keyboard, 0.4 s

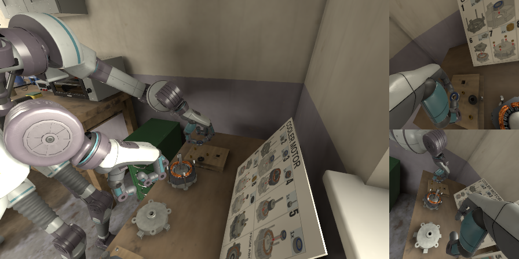R -137 340 304, 0 100 0, 79 -1 62, 21, tips 24 29 134, 25 87 136, 8 54 93. L 3 450 649, -4 100 -1, -97 -4 -26, 12, tips 24 -35 133, 26 -79 136, 9 -55 80. Base. Camera 535, -2 51 86, 100 4 0

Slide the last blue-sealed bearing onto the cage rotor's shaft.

L> a19 r21 s35 e16 x12
